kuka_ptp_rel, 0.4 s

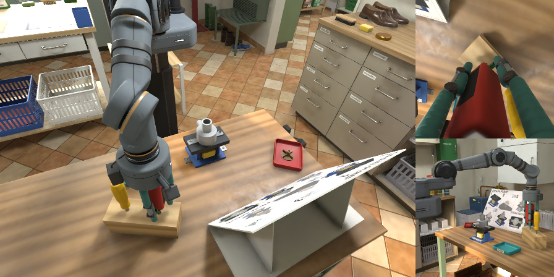R joints 0 20 70 50 -19 71 82, 689 -164 112, 0 1 -100, 85 -52 -1, 49. Torso joints 851. Base. Camera 1006 -186 637, -64 32 -70, 43 90 2

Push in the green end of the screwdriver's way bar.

PTP_REL {A1 -0.04, A2 0.08, A3 -2.59, A4 1.11, A5 -0.59, A6 1.77, A7 -0.63}
GRIP(37.9)
